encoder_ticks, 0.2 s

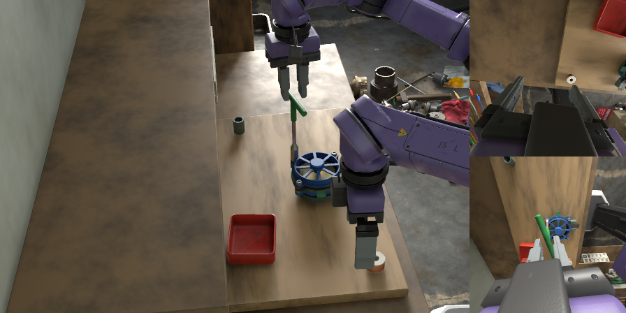R joints 112 29 99 85 -15 -143 -165, 494 -106 244, 0 0 -100, -98 -21 0, 24. L joints 170 48 30 114 -14 -103 70, 410 261 206, 0 0 -100, 0 -100 0, 94. Torso joints 607. Base. Camera 538 1027 982, 6 -78 -62, -100 -1 -7
3322,2380,3170,3010,1877,420,167,24,3977,2589,2394,3348,1889,873,2847,94,607,0,0,2048

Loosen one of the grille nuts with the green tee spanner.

3392,2382,3081,3005,1870,509,457,24,3977,2588,2395,3346,1891,872,2847,94,606,0,0,2048
